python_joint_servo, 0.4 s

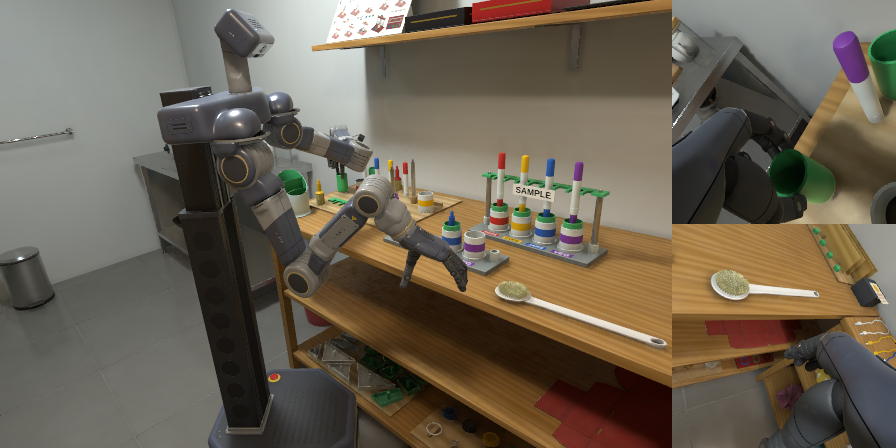R joints 12 26 15 109 10 -100 -22, 481 -320 131, 0 0 -100, 100 0 0, 96, tips 15 -12 123, 21 106 124, 4 106 125, -13 107 122, -28 104 102. L joints 40 65 72 69 -62 -59 3, 202 768 98, 0 0 -100, 27 -96 0, 43, tips 15 -17 125, 24 -75 126, 6 -75 125, -10 -40 62, -21 -40 56. Torso joints 575. Base. Camera 389 -1161 602, -11 93 -36, 99 8 -9
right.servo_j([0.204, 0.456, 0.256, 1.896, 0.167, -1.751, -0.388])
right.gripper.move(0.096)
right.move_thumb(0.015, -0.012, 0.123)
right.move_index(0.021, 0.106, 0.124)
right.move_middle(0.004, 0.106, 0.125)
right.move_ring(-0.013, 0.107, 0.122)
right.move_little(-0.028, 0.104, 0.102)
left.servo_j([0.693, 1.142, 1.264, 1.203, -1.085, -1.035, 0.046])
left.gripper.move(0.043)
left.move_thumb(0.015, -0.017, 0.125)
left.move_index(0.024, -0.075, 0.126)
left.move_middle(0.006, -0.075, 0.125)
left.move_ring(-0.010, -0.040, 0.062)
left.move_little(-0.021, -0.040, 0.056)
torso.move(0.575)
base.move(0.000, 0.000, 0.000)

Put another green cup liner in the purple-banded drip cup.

right.servo_j([0.204, 0.457, 0.256, 1.895, 0.167, -1.752, -0.389])
left.servo_j([0.586, 1.255, 1.216, 1.329, -1.162, -1.176, -0.008])
left.gripper.move(0.028)
left.move_thumb(0.016, -0.035, 0.122)
left.move_index(0.023, -0.064, 0.124)
left.move_middle(0.006, -0.065, 0.123)
left.move_ring(-0.010, -0.041, 0.058)
left.move_little(-0.021, -0.040, 0.054)
